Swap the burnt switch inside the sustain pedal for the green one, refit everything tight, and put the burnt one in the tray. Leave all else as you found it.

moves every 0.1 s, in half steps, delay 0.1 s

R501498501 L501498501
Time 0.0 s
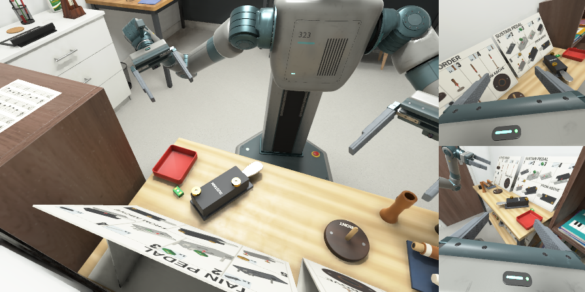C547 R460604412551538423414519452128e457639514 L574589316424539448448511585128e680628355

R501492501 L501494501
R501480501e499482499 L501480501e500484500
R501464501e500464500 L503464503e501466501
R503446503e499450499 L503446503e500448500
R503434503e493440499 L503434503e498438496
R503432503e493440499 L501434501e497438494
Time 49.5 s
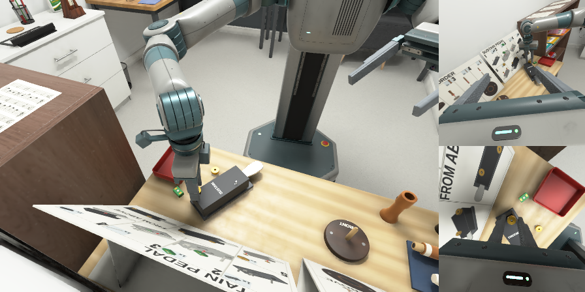C547 R481632334500600500515500599033e461568418 L575567345418539458459511590128e684605371

R501498501500576500500
R500498503500548500500
R501498501500526500500
hold
hold
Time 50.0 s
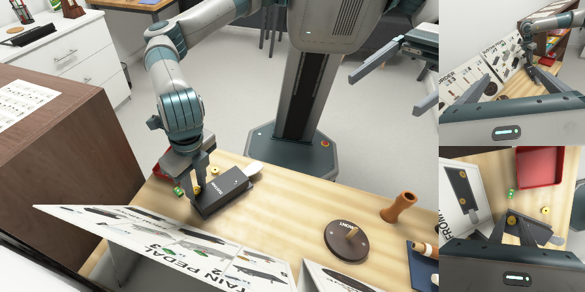C547 R481632334500600500565500576033e461569418 L575567345418539458459511590128e684605371

hold
R500498503500500500467
hold
hold
hold
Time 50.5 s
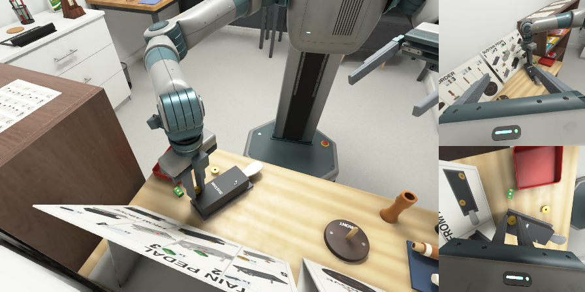C547 R481632334500600500566500575023e461569418 L575567345418539458459511590128e685605371

R501498501500476500500
R501498501500432500500
R501498501500394500500
R501498501500372500500
R501498501500366500500
R500498503500364500500
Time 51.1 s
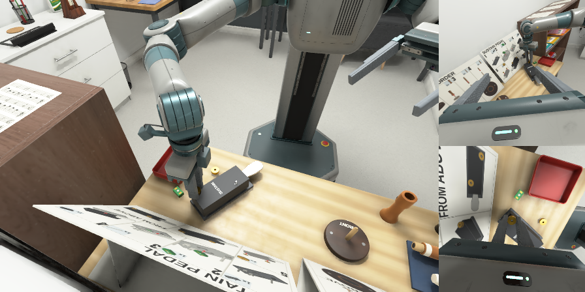C547 R481632334500600500512500599023e461567417 L575567345418539458459511590128e684605371

R500498503500362500500
R500498503500362500500
R502498504500362500500
R502498504500362500500
R502498504500362500500
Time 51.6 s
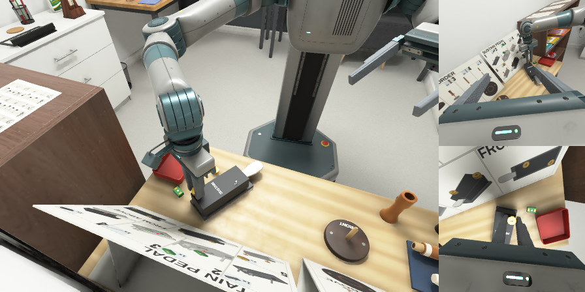C547 R481632334500600500422500563023e461566417 L575567345418539458459511590128e685605371

R502498504500362500500
R502498504500362500500
R502498504500362500500
R502498504501362499500
R500498503501364499500
